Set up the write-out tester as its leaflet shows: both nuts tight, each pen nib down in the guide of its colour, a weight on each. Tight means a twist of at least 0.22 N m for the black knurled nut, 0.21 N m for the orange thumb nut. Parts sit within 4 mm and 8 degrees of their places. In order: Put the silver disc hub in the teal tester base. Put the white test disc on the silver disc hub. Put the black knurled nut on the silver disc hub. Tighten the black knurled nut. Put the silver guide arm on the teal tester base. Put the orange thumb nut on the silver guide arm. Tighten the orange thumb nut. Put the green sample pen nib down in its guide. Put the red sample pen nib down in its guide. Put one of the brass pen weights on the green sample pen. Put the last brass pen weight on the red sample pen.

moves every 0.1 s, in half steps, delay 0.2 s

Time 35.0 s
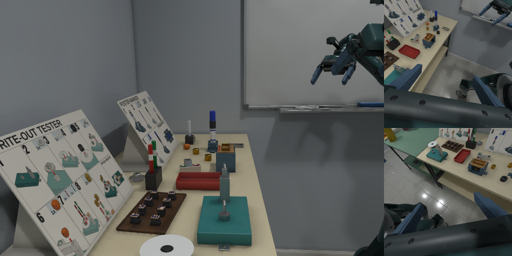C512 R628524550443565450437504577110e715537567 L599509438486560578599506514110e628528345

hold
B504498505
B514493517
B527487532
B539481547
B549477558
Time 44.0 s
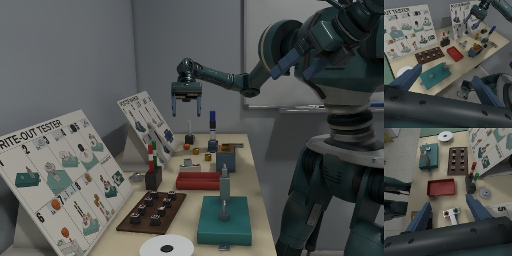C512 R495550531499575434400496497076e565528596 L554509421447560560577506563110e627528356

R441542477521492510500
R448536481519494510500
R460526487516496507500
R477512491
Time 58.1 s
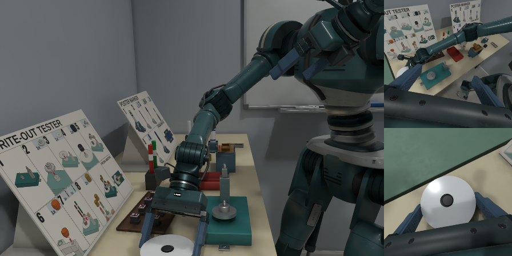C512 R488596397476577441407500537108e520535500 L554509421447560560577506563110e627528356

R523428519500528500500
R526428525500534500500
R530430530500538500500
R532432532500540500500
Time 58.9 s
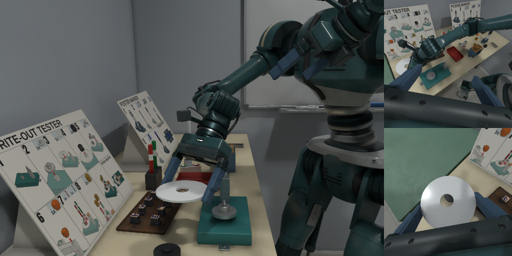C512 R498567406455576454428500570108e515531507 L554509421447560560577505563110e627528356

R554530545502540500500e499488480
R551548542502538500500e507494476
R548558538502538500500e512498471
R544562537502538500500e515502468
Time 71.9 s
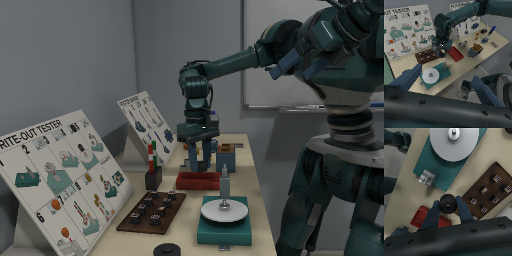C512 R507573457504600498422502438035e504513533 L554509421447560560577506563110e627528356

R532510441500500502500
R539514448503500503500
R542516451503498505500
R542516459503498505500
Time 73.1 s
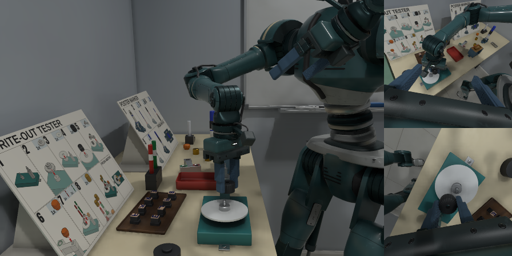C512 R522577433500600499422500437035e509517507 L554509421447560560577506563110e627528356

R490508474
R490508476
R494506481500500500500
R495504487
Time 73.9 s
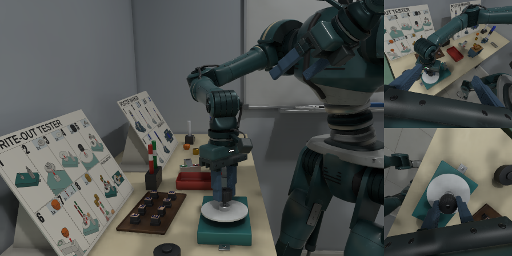C512 R520580426500600500422500437035e511517501 L554509421447560560577506563110e627528356

R500516500
R500520500
R500518500
R500512500
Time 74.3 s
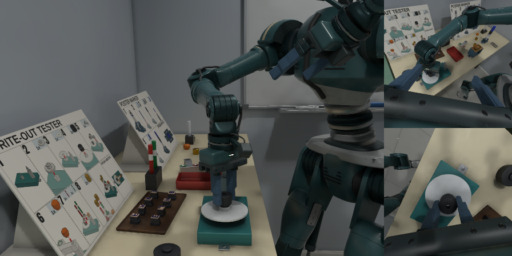C512 R520582426500600500422500437035e512519501 L554509421447560560577506563110e627528356

hold
hold
R500502500500542500500
R500502500500586500500
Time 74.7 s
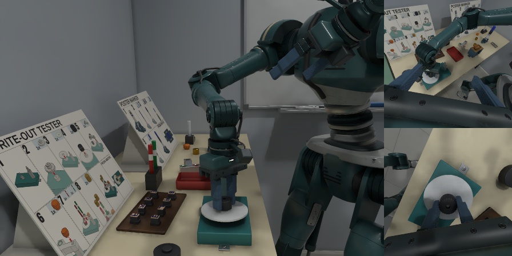C512 R520585426500600500422500437035e512520501 L554509421447560560577506563110e627528356

R500502500500602500500
R500502500500604500500
R500502500502604500500
R500502500502606500500
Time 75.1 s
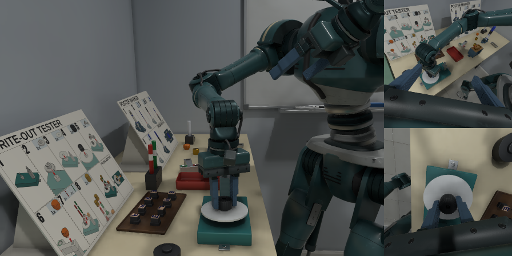C512 R520585426500600500402500481035e513522501 L554509421447560560577506563110e627528356

R500502500500606500500e513526503
R500502500500606500500
R500502500500604500500
R500502500500604500500
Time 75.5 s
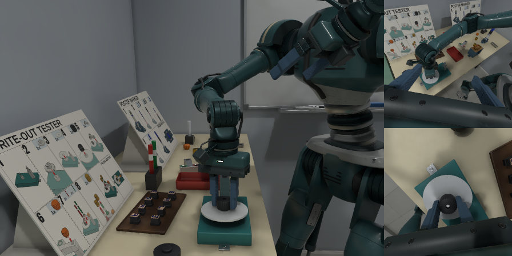C512 R520585426500600500416500554035e515526501 L554509421447560560577506563110e627528356

R500502500500606498500
R498502500500604498500
R499502502502604500500
R499502502502604500500
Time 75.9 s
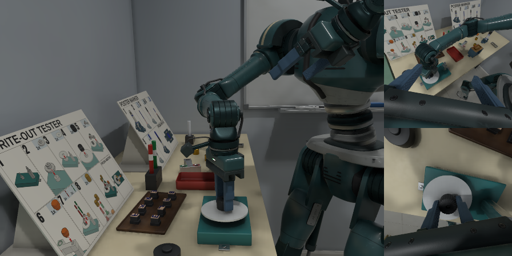C512 R520585426500600500477500597035e517530501 L554509421447560560577506563110e627527356

R499502502500604500500
R499502502502604500500
R499502502501604498500e523528495
R499504502502598500500
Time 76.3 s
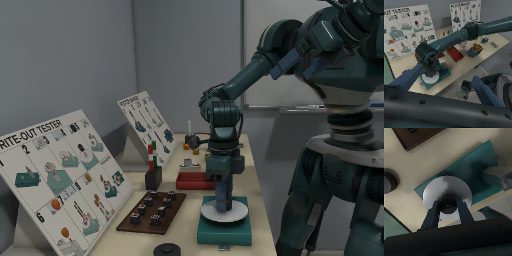C512 R520585426500600499551501586035e520535501 L554509421447560560577506563110e627527356

R499504502502562500500
hold
hold
hold
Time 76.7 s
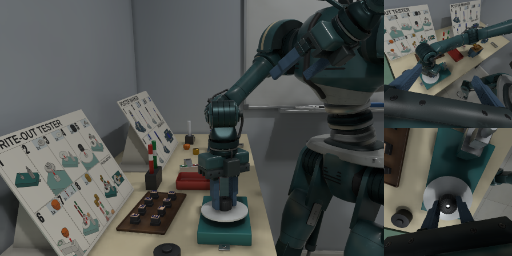C512 R520585426500600499592500538035e525539501 L554509421447560560577506563110e627527356

R499502502501500498514
R499500502501492498512
R500498502500454500500
R502498500500414500500
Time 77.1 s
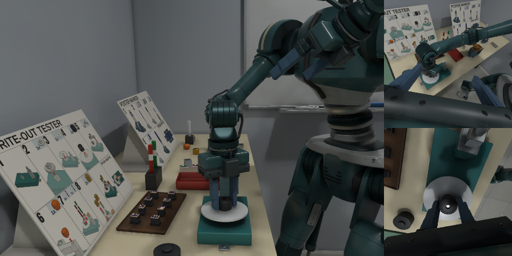C512 R520585426500600500593500537041e525540501 L554509421447560560577506563110e627528356

R502498500500394500500
R500498500500390500500
R500498498498390499500
R500500498500390498500
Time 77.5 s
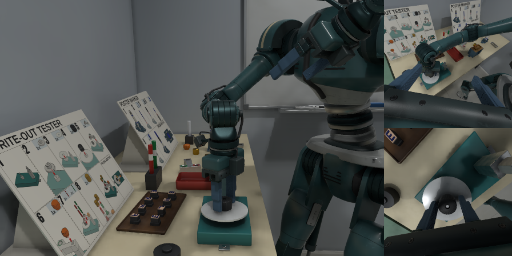C512 R520585426500600500554500584047e521536501 L554509421447560560577506563110e627528356

R500500500500392500500
R500500500498390500500
R500500500498392500500
R500500500500392500500
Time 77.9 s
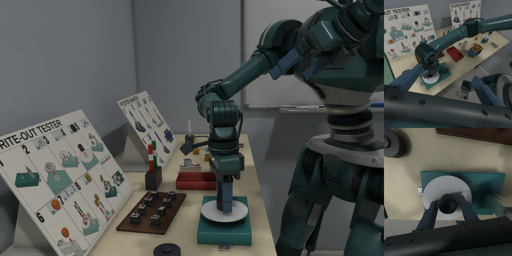C512 R520585426500600500477500597047e517530501 L554509421447560560577506563110e627528356

R500500500500390500500
R500498500500390500500
R500500500500390498500e494486499
R500500500500390498500
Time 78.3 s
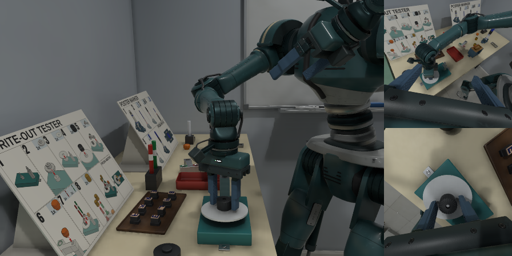C512 R520585426500600500413500550047e515525501 L554509421447560560577506563110e627528356

R500500500498392500500
R500498498498392500500
R500500500500390500500
R500500498500390500500
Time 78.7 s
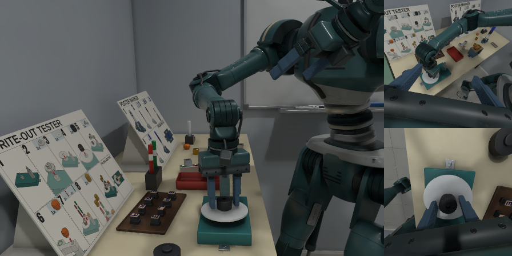C512 R520585426500600500404500472047e513522501 L554509421447560560577506563110e627527356

R500500500500392500500
R500498500500392500500
R502500500500390500500
R501500498498390499500
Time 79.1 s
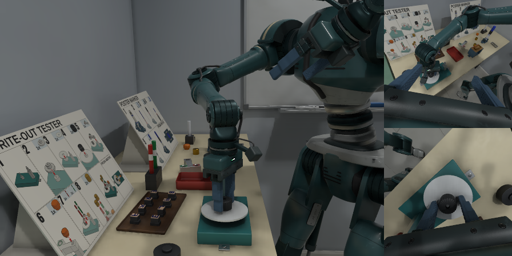C512 R519585426500600500454500411047e512518500 L554509421447560560577506563110e627527356

R500500500500390498500
R498500500500390500500
R500500500500392500500
R500500500500390500500
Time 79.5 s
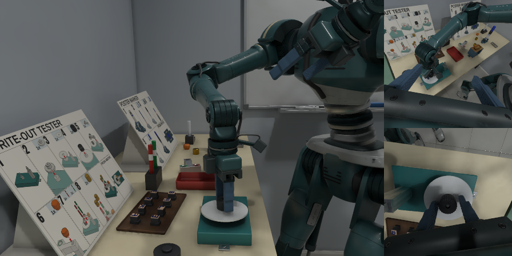C512 R520585426501600500532500405047e511514500 L554509421447560560577506563110e627527356

R500500500498392500500
R500500500498398500500
R500500500500434500500
R500500500
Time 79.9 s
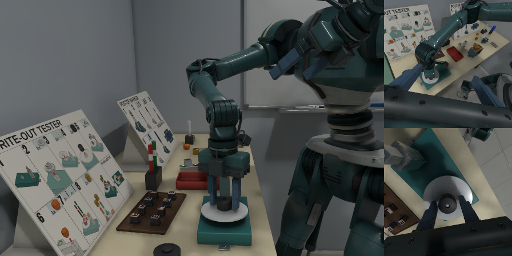C512 R520585426501600500586499449047e510512499 L554509421447560560577506563110e627527356

hold
R500500500500500500460
R500500500500500500460
R500500500500500500460
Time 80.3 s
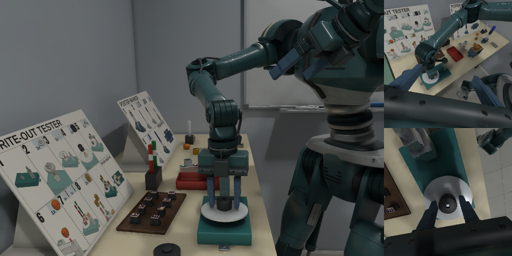C512 R520585426501600500597499476047e510511498 L554509421447560560577506563110e627527356

R500500500500502500463
hold
R500500500500500500500
R500500500500508500500
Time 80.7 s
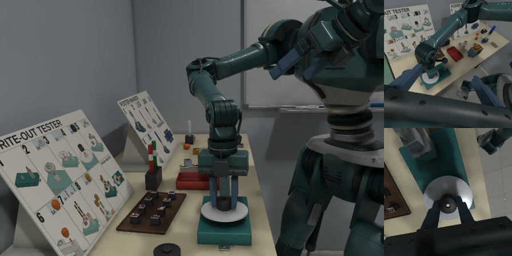C512 R519585426501600500597499476035e510511498 L554509421447560560577506563110e627527356

R500500500500546500500
R500500500500588500500e503516503
R500500500500608500500
R500500500500614500500
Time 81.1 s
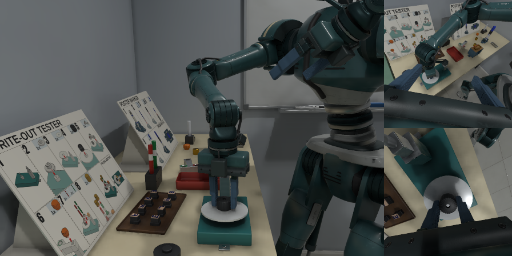C512 R519585426500600500589500455035e510511499 L554509421447560560577506563110e627527356

R502500500502614500500
R502500500502612500500
R502500500502612500500
R502500500502612500500
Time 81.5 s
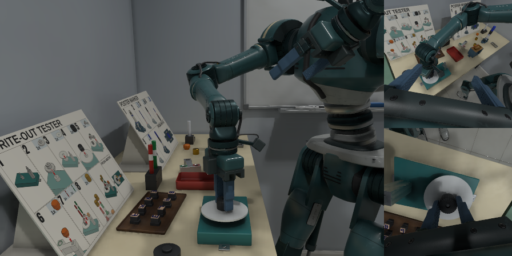C512 R519585426500600500526500403035e511515500 L554509421447560560577506563110e627527356

R502500500502612500500
R502500500501614498500
R502500500501612498500
R502500500502614500500e509522502
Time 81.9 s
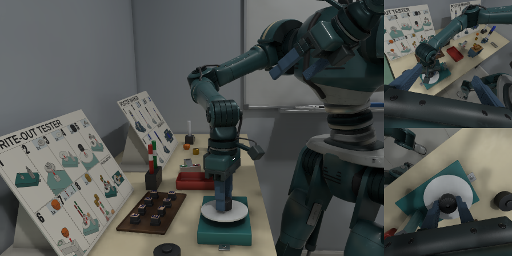C512 R519585426500600500447499415035e511517500 L554509421447560560577506563110e627527356

R500500500502614500500
R500500500501614498500
R500500500500614498500
R500500500500612498500
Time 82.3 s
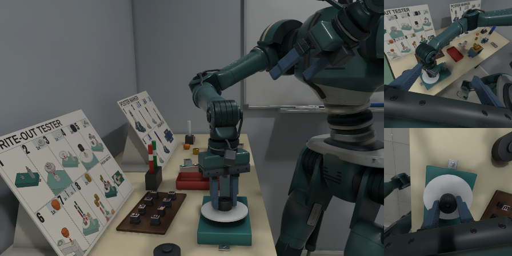C512 R520585426500600500401499483035e513521501 L554509421447560560577506563110e627527356

R500500500500612498500
R500500500500612498500
R500500500500614498500
R498500500500614498500e515528501
